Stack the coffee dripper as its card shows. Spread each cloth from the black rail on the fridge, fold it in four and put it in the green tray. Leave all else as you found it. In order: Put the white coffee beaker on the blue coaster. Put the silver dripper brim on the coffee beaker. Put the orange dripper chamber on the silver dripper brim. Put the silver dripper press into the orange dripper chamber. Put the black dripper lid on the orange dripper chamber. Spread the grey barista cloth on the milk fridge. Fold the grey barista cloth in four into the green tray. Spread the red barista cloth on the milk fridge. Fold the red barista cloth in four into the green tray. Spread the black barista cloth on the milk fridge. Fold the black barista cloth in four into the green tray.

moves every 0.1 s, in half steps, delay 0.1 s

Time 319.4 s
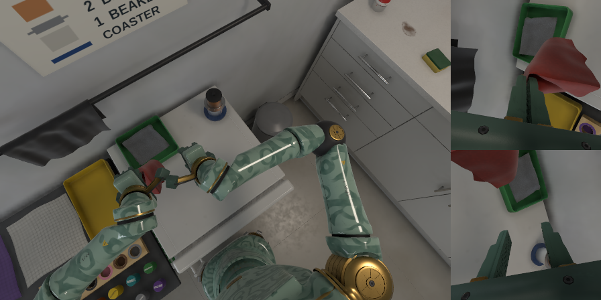C572 R472667297448575541467438571040e568641301 L437664286468574559542567439002e408638201

R522518496480502520500 L504486499
R522520496480500520500 L504486499501502497500
R522518496477500519500 L504486499
R520516497477502519504 L504484499502502499500
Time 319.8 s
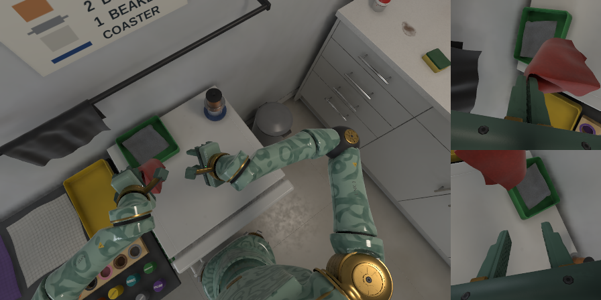C572 R477671297437572529477447581040e581648300 L438661286471574560543567439002e408637201

R518518496478502521500 L506484498502502499500
R515520495480500520500 L505486496
R508522493480500520500 L503486497501502497500
R501524491478500521500 L504486499
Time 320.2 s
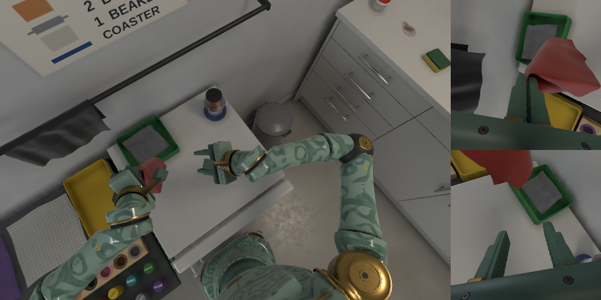C572 R480676296426565518485458590044e592655297 L439657286472574562542567439002e408636200

R495524491478500521500 L504486499502502499500
R492526490478502521500 L504486499502502499500
R492526490480502520500 L504486499501502497500
R494526489480500520500 L504484499
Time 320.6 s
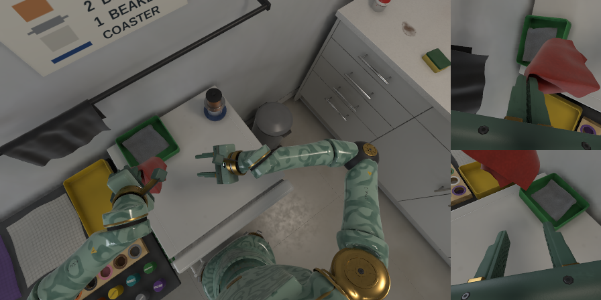C572 R479681294417555508491473596044e597661293 L440655286474573563542567439002e407634200

R494526489478500521500 L504484499502502499500
R492524490480502520500 L504486499502502499500
R493522492482502519500 L503488497
R495518491483500517500 L503490497499502498500
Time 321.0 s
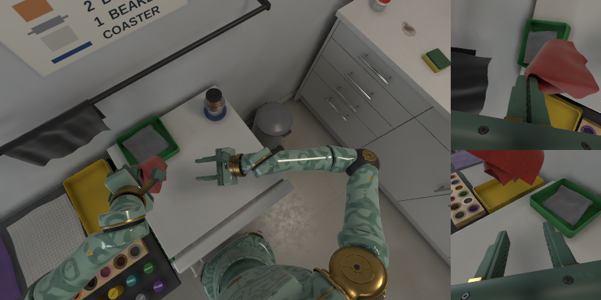C572 R477687292409543501495488599044e600667290 L441652286475573564542567439002e408633200

R495516493486500514500 L504490499
R495514493489500510500 L502490499502502499500
R498510494490500508500 L502492499
R499506496494500506500
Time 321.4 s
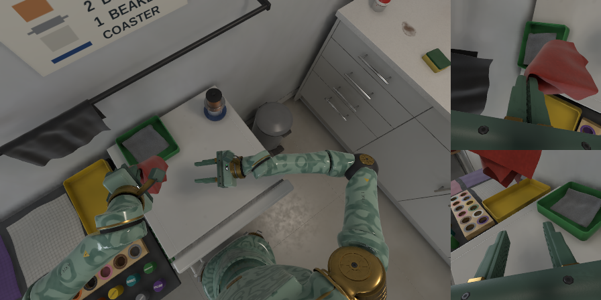C572 R476690291406533497495498600044e600670288 L441650285477573564542567439002e407632200

R499504498497500503500 L501496497
hold
hold
L500500500
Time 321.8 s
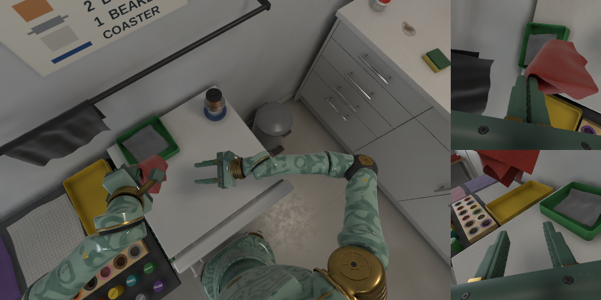C572 R476691291405531496496500600044e600670288 L441649285477573564542567439002e407632200

hold
hold
hold
hold
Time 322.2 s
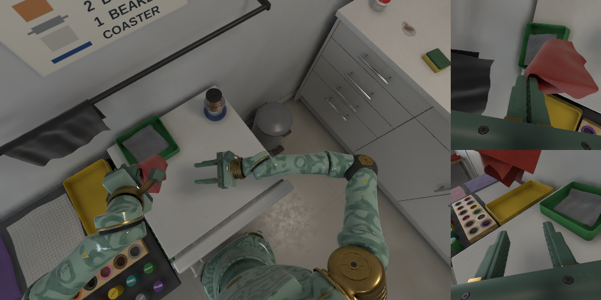C572 R476691291405531496496500600044e600670288 L441649285477573564542567439002e407632200

hold
hold
hold
hold
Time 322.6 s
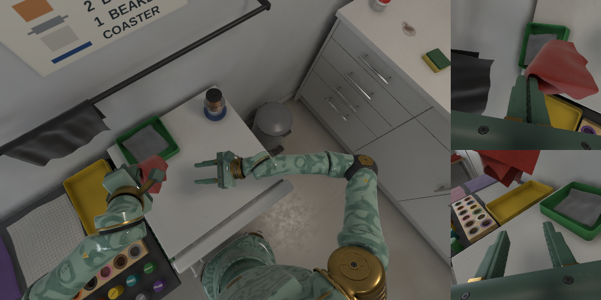C572 R476691291405531496496500600044e600670288 L441649285477573564542567439002e407632200

hold
hold
hold
hold
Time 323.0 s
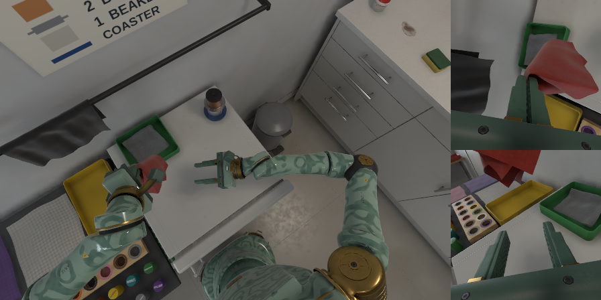C572 R476691291405531496496500600044e600670288 L441649285477573564542567439002e407632200

hold
hold
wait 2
R499498498498504501500
R497498497496510499500
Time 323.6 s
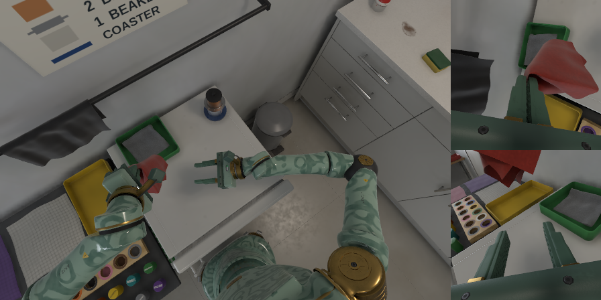C572 R476691291405531496496500600044e600671288 L441649285477573564542567439002e407632200

R495496498493514498500
R493496498493520498500
R490496497490526497500
R489494500489530498500
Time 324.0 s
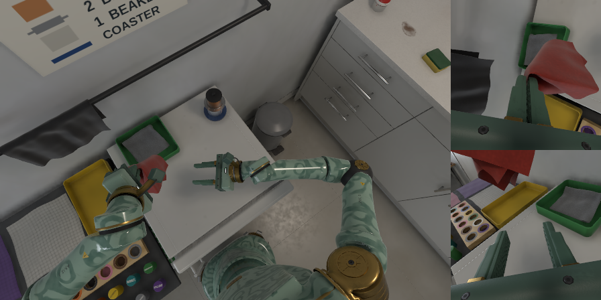C572 R474691290406533506508506599044e598681284 L441649285477573564542567439002e407632200

R489494500489532498500
R490494497488532496497
R490494495488532496500
R490494495490532497500
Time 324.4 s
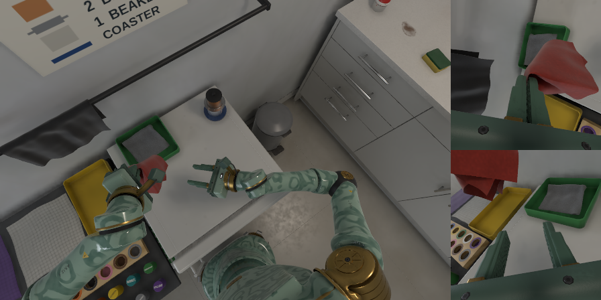C572 R472690290410537524531515594041e589692278 L441649285477573564542567439002e407632200

R490494497501526496500
R490492495511520494500
R488490496521516494500
R486486497528512494500
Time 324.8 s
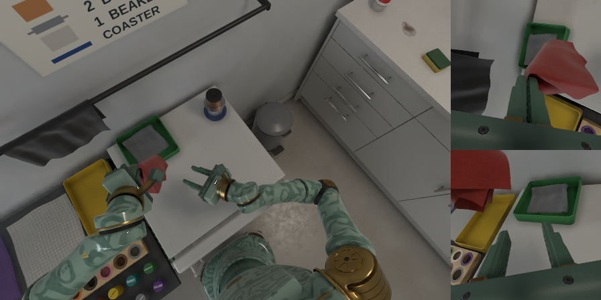C572 R470688289418538542549511587041e579699273 L441649285477573564542567439002e407632200

R486486497531510493500
R486486497533510492500
R488486496531510493500
R488484496531510493497
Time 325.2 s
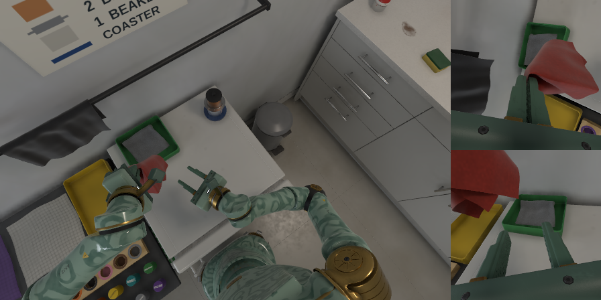C572 R467685288423530556556488582041e571702270 L441649285477573564542567439002e407632200

R487484494531510493500
R487486494531510493500
R488486496530510494500e474500499
R488484496528508494500
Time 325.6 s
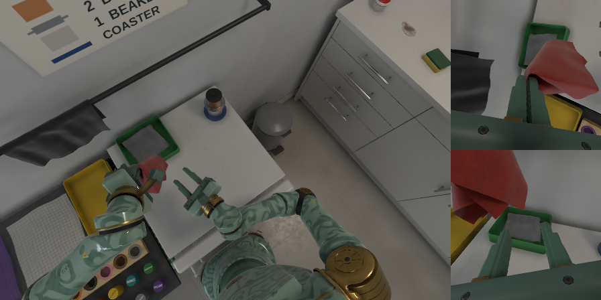C572 R464682288430519568561466572038e564703268 L441649285477573564542567439002e407632200

R490488497526508495500
R492490496522508496500
R494490496518506496500
R494490496514504497500
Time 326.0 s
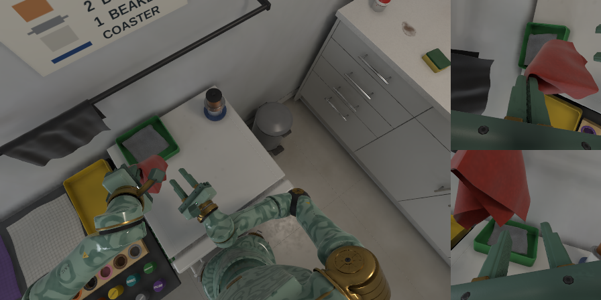C572 R461680287435508575563451560038e560703268 L441649285477573564542567439002e407632200

R495494498510502498500
R497496499508502499500
hold
hold
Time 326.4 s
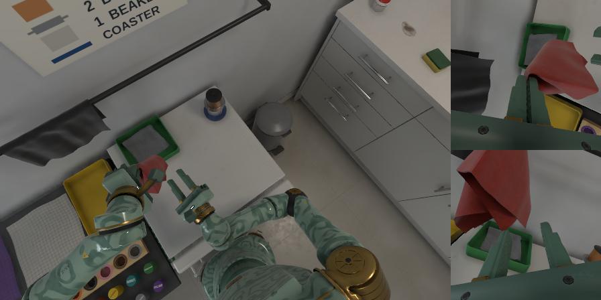C572 R461678287436503577564446555038e559703268 L441649285477573564542567439002e407632200

R503504508500500500494
R502508516
R493506522
R485502523
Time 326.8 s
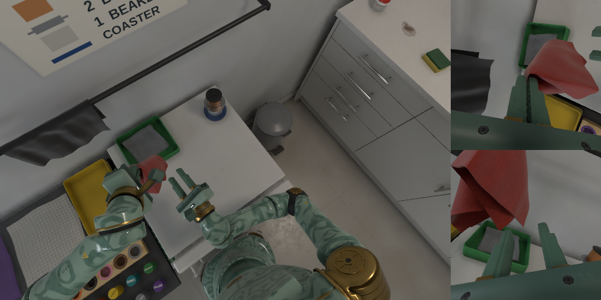C572 R460680289436503577564446555032e560702269 L441649285477573564542567439002e407632200

R480500522e488486515
R480500522
R481500524
R483500523
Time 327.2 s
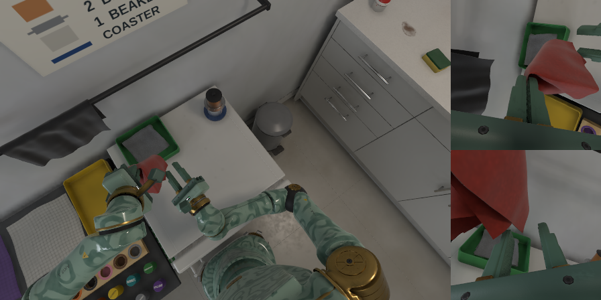C572 R456680295437503577564446555032e557699272 L441649285477573564542567439002e407632200

R485500518
R488500513
R494500506
hold
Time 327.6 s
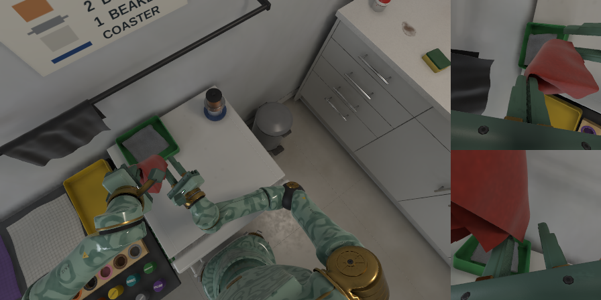C572 R453680299437503577564446555032e556698273 L441649285477573564542567439002e407632200

hold
hold
hold
R500498500500500500486
R500496500500500500468
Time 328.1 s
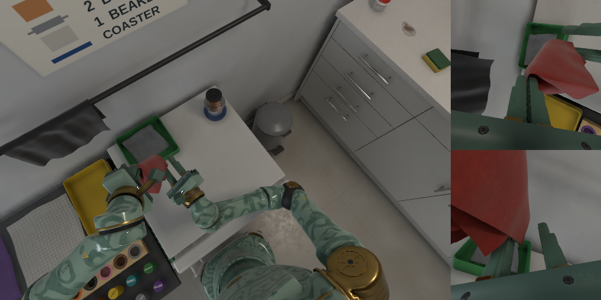C572 R453680299436503577564446555011e556698273 L441649285477573564542567439002e407632200

R498496501
R497496499
hold
R500496500
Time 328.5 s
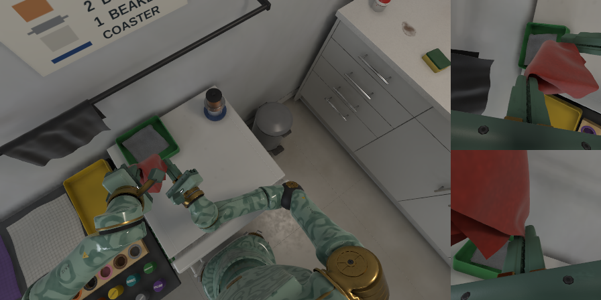C572 R452680299436503577564446555002e555698273 L441649285477573564542567439002e407632200

hold
R499498498
hold
hold
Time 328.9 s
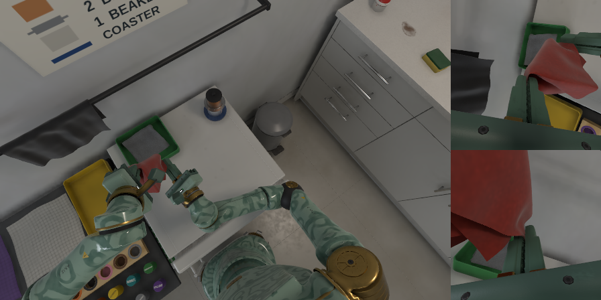C572 R452679299436503577564446555002e555698273 L441649285477573564542567439002e407632200

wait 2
R503496501501500496500
R507492502503498490500
R510486503503498486500
R513482502505498483500e505484519 L499500498
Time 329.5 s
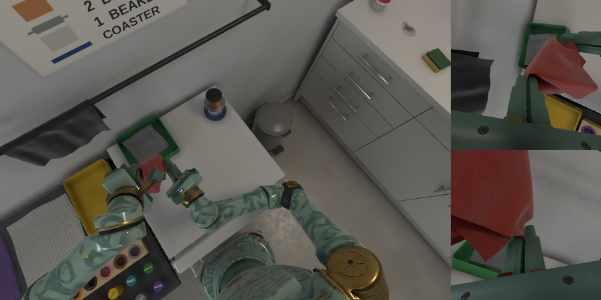C572 R453678299436505577560442555002e555697275 L441649285477573564542567439002e407632200

R516480503506496476500 L499502498
R517476505508496474500 L499502498501500497500
R519476506507496472500
R518474504509496471500 L499502498500502500500
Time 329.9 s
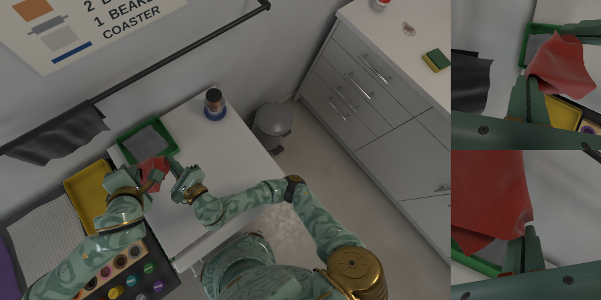C572 R457673300436514575545428552002e557692279 L441650285478573565543567439002e407633199

R518474504509496471500
R519474506507496472500e499474522 L502502499
R518474504507496472500 L502502499
R515474505507496472500 L499504498
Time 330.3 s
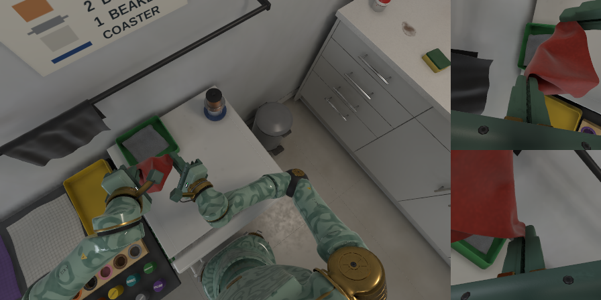C572 R461668301437522574529418549002e557687284 L441650285478573565542567439002e407633199

R510472503507496472500 L499502498501502497500
R505470502507496472500 L499502498
R505470502507496472500
R506470504507496472500e477470513 L499500498
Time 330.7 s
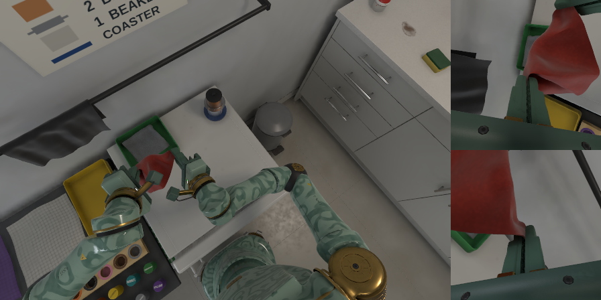C572 R463662302440531574509411544002e552682286 L441651285480573565542567439002e406634198

R505470502509496471500 L499500498
R505472502508496474500 L499502498
R505474502506496476500
R505476502505496479500 L500500500
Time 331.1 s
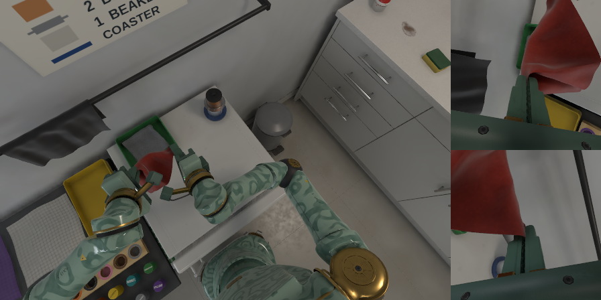C572 R464656303445538574488408539002e547676288 L440652285480573565542567439002e406635198

R504478501504498482500 L500500500
R504482501505498485500 L499502498502500499518
R502478499 L499500498
R500470500501500497500 L501498497500502500519
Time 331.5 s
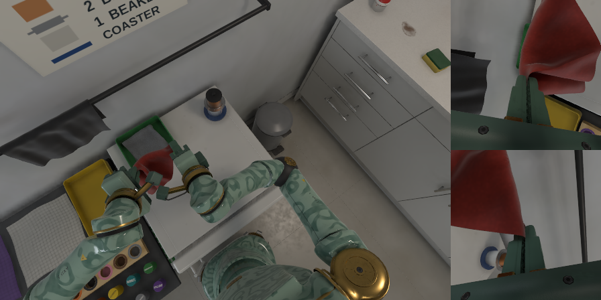C572 R465652303448542575476409535002e543673288 L440652285480572566543567439020e406635198

R500468500 L502494495
R500468500 L503492490499500498505
R501470497497498499500 L498496477503502497500
R503472497494494500500e491482505 L493502464504508494505
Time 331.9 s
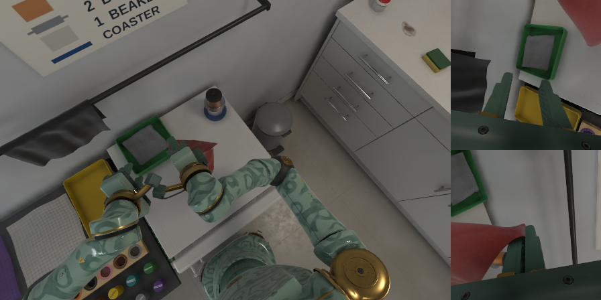C572 R465644304449543574475410535002e539670288 L440651282481572567542567439035e404635195

R501468497491492499500 L490514455505510490500
R502462499489492498500 L492526456507512489500
R504460499489492500500 L498540465507512491500
R504460499489492500500e501458515 L503550473507510491500
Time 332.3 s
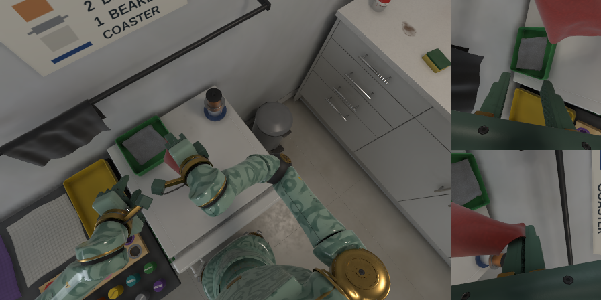C572 R465636303444549567472413540002e537665289 L439657273492570571542567439040e398644183

R504462499489492500500e513444523 L505554479505508490500
R504466499489492500500e519444523 L505552483505508492500
R504470499491492499500e517454517 L503546486504508494500
R503474497493494498500e513462512 L503538486504506494503
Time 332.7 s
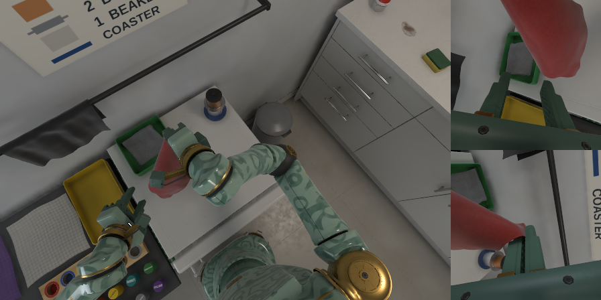C572 R466630303442554561469416545002e540653294 L439668270500567574542567439040e397654175

R502480499494496500500e510470509 L504528488502504495500
R502486499496496499500e512478509 L504518492501504497500
R502492499 L501510497
hold
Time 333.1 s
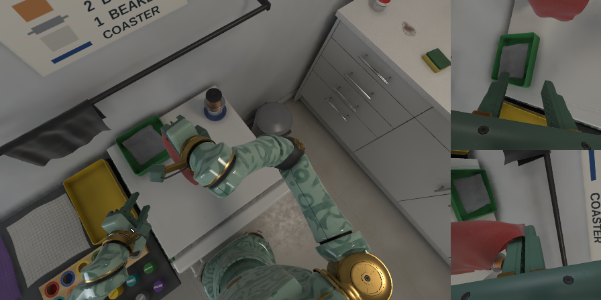C572 R466626303440557557467418547002e542648295 L440673268505566575542567439043e396658171

hold
hold
hold
hold
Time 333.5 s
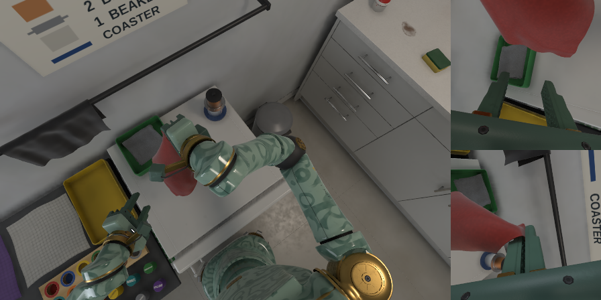C572 R466626303440557557467418547002e542648295 L440673268505566575542567439043e396658171

hold
hold
hold
hold
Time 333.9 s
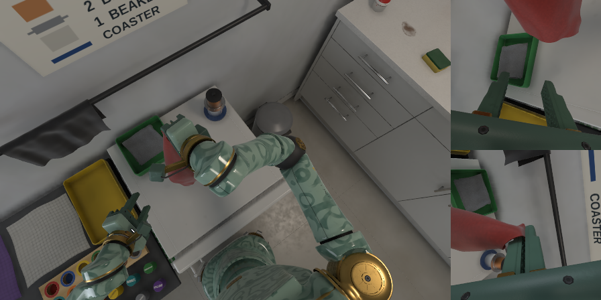C572 R466626303440557557467418547002e542648295 L440673268505566575542567439043e396658171

hold
hold
hold
hold
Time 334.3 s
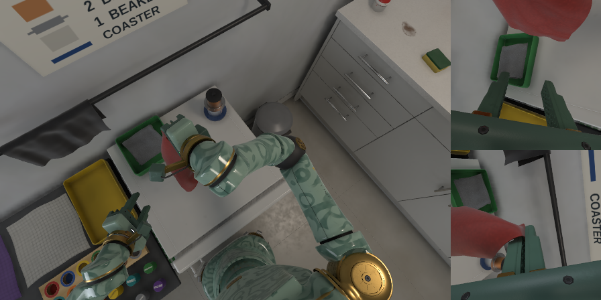C572 R466626303440557557467418547002e542648295 L440673268505566575542567439043e396658171

hold
hold
hold
hold
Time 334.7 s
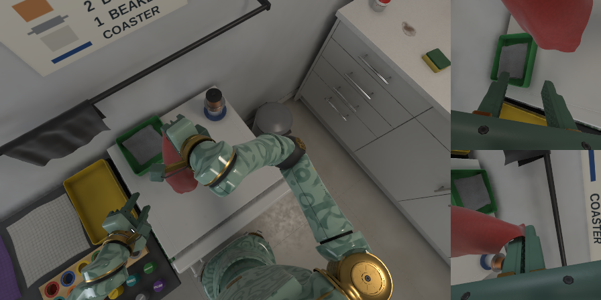C572 R466626303440557557467418547002e542648295 L440673268505566575542567439043e396658171

hold
hold
hold
hold
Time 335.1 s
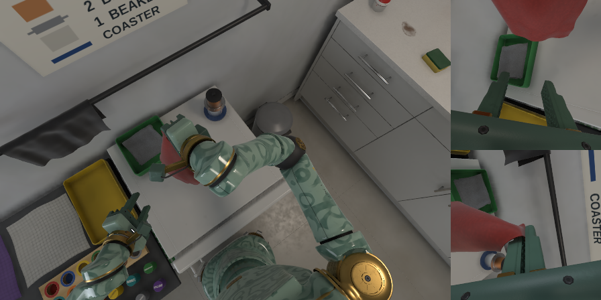C572 R466626303440557557467418547002e542648295 L440673268505566575542567439043e396658171

hold
hold
hold
hold
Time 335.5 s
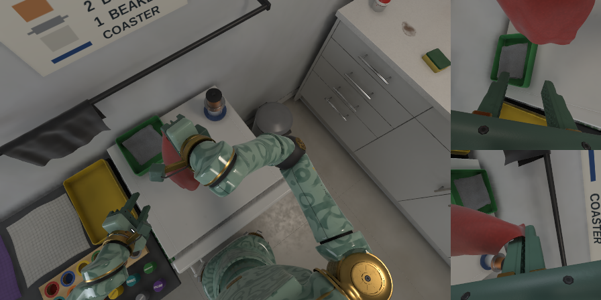C572 R466626303440557557467418547002e542648295 L440673268505566575542567439043e396658171

hold
hold
hold
hold
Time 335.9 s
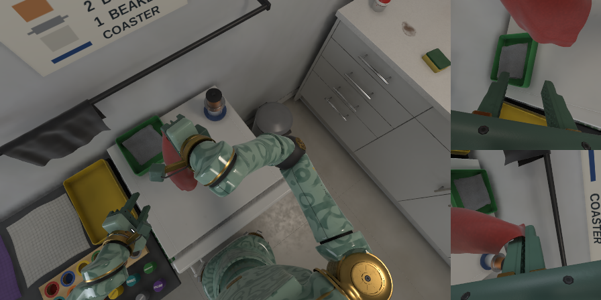C572 R466626303440557557467418547002e542648295 L440673268505566575542567439043e396658171

hold
hold
hold
hold
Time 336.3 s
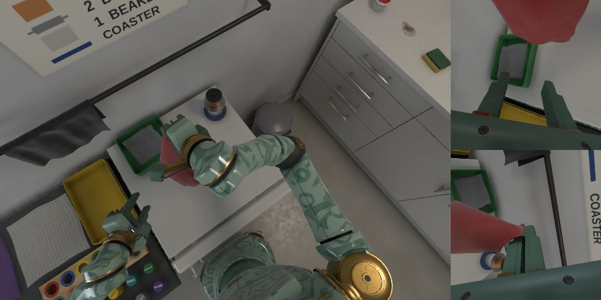C572 R466626303440557557467418547002e542648295 L440673268505566575542567439043e396658171

hold
hold
hold
hold
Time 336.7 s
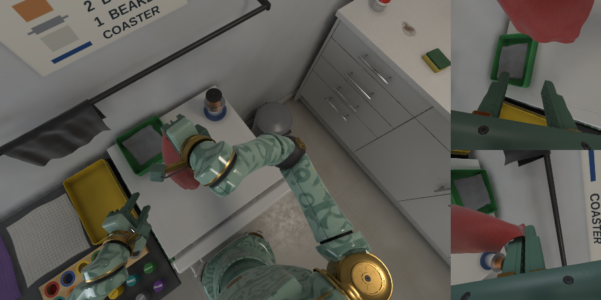C572 R466626303440557557467418547002e542648295 L440673268505566575542567439043e396658171

hold
hold
hold
hold
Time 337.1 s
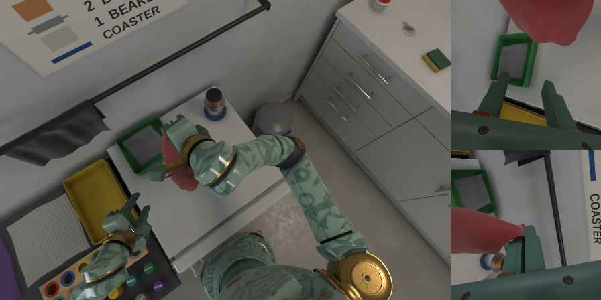C572 R466626303440557557467418547002e542648295 L440673268505566575542567439043e396658171

hold
hold
hold
hold
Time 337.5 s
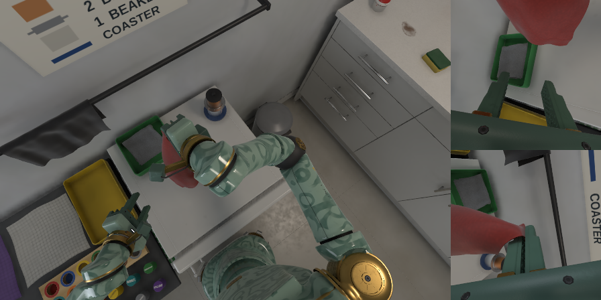C572 R466626303440557557467418547002e542648295 L440673268505566575542567439043e396658171

hold
hold
hold
hold
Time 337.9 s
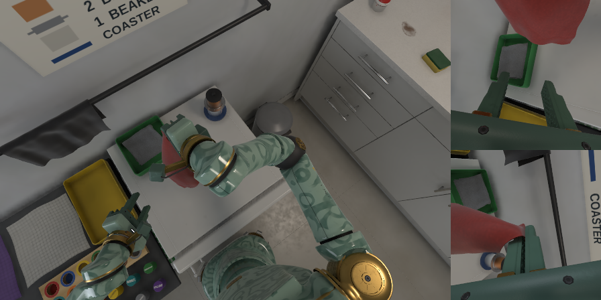C572 R466626303440557557467418547002e542648295 L440673268505566575542567439043e396658171

hold
hold
hold
hold
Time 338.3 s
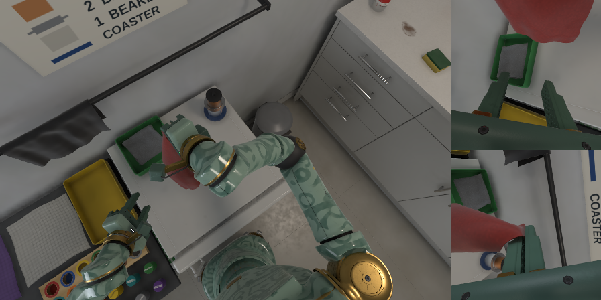C572 R466626303440557557467418547002e542648295 L440673268505566575542567439043e396658171

hold
hold
hold
hold
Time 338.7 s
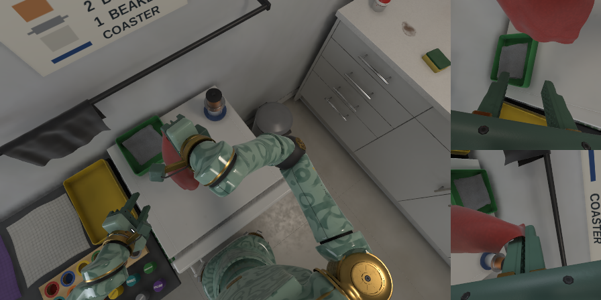C572 R466626303440557557467418547002e542648295 L440673268505566575542567439043e396658171

hold
hold
hold
hold
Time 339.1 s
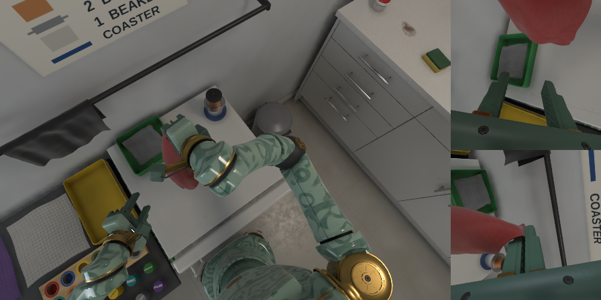C572 R466626303440557557467418547002e542648295 L440673268505566575542567439043e396658171

hold
hold
R500500500498504501500 L502500499501498497500
R500500500494508500500 L504500499502496495500
R500500500491512499500e506468506 L504502499501492491500
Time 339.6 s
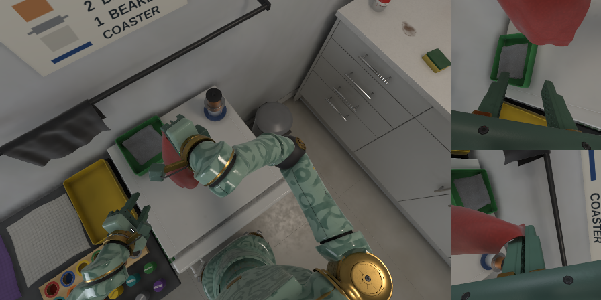C572 R466626303441557557468419549002e542647295 L440673268505565576544567440043e396658171

R501502502489518500500e513454508 L506504498500490489500
R501502504487522498500 L508504499502488489500
R500502500485522499500e504446501 L508504499503486486500
R500502500483524500500e506442500 L508504497503484484500
